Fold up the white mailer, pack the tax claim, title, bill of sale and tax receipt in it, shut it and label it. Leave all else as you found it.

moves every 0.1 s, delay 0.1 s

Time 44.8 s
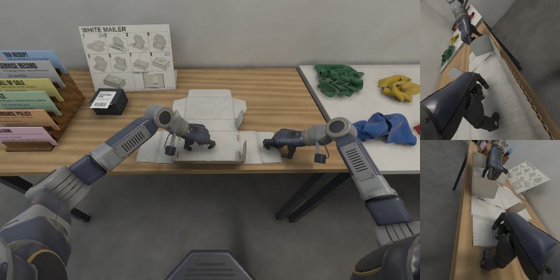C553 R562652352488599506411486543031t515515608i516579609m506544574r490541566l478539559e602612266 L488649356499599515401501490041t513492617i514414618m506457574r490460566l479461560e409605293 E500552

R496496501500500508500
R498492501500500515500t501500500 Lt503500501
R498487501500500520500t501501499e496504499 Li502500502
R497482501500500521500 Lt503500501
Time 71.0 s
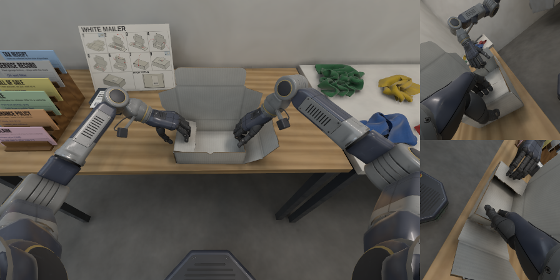C553 R539635356525597498404525514000t565596580i523581604m505584611r487578606l468569591e598587296 L469632353526597501403526498045t515485625i521423626m504426625r488425622l472422609e401603287 E500552

Ri500500501 L502503502500500506500i500500499
L504504503500500509500t500501499i500498499m500497500r500498500l500498500
L504504504500499511500m500498500
L503507504499500510500t500496500i500503500m500501500r500506500l500506500
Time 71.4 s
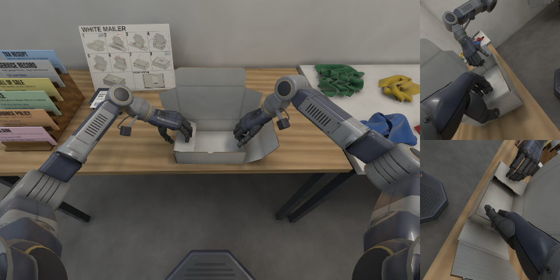C553 R539635356525597498404526514000t565596580i523580605m505584611r487578606l468569591e598587296 L469633354519598501402519498045t515483625i521424625m504422625r488423622l472421609e401601289 E500552

L500514503497502507500t501490499i500506500m500504500
Ri501501502 L498520502495503505500
L497521502494504505500i500503500r500501500l500503500e510494512
L498519502495503504500t500497500i500503500m500503500r500501500l500503500e509494511
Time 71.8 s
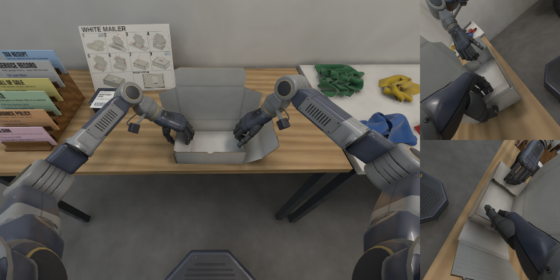C553 R539635356525597497404525514000t565596580i523580605m505584611r487578606l468569591e598587296 L469638355507600496400507499034t516475624i521428625m504425625r488429622l472427609e404598294 E500552

L499513502497502502500t500497500i500503500
Ri500502501 L499509501497502501500i500503500m500502500l501502500
L498509500t500497500i500504500m500503500l501502500
L497508500498501500500t500496499i500505499r500501500l500502500
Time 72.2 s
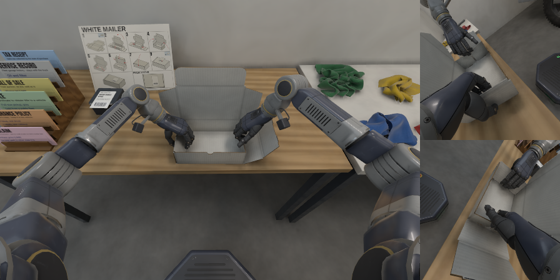C553 R539635356525597497404525514000t565596580i523580605m505584611r487578606l468569591e598587296 L469644356503599489400504503029t516472623i521429625m504427625r488429622l472430609e407597298 E500552

L496505500t500495499i500507499m500503499l500502500
Ri500502501 L496503500t500494499i500507499m500503500r500502500l500502500
L495502500t500494499i499508499
L495502500t500494498m500504499r500503499
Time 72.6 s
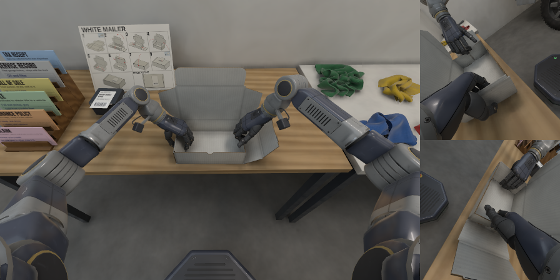C553 R539635356525597497404525514000t565596580i523580605m505584611r487578606l468569591e598587296 L468646356503599488400504504025t516469623i521430625m504429625r488430622l472432610e408597298 E500552

L495502500t500494498i499509498r500503499
L494502500t500492498i500511497m500506498r500503499l500502500
Ri501502501 L494501500t500492498i500512497
Rr499500500 L495501500t500492498m500506499
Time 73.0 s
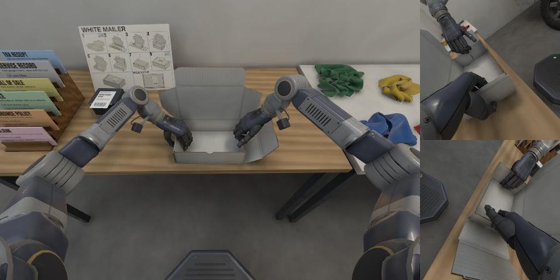C553 R539635356525597497404525514000t565596580i523580605m505584611r487578606l468569591e598587296 L467646356503599487400504505020t516466622i521431625m504430625r488431621l472433610e408597298 E500552

L496500499t500492498i500512498r500503500
R500494498500504499500 Lt501491497i500513497m500506498
R498475498502512503500 Lt501489497i499514497m500507498r500503499l500501500
R491462496504518507500i500499500 Lt501487496i499513496r500503499l500502500
